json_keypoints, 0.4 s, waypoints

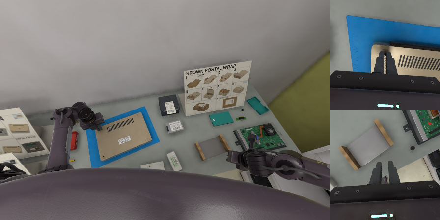R 312 -300 138, 34 -3 -94, -10 -99 0, 14. L 427 432 43, 0 0 -100, 51 -86 0, 4. Base. Camera 122 6 812, 52 5 -85, 9 -100 0
{"right": {"points": [270.3, -295.5, 251.0, 313.4, -282.6, 138.5, 309.9, -316.5, 138.4]}, "left": {"points": [426.8, 432.5, 162.8, 433.0, 421.7, 42.8, 420.7, 442.4, 42.7]}, "base": [0.0, 0.0, 0.000]}

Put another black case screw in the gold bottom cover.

{"right": {"points": [270.2, -295.6, 251.1, 313.3, -282.5, 138.5, 309.9, -316.4, 138.5]}, "left": {"points": [426.4, 433.0, 159.8, 431.7, 423.9, 39.8, 421.4, 441.3, 39.8]}}
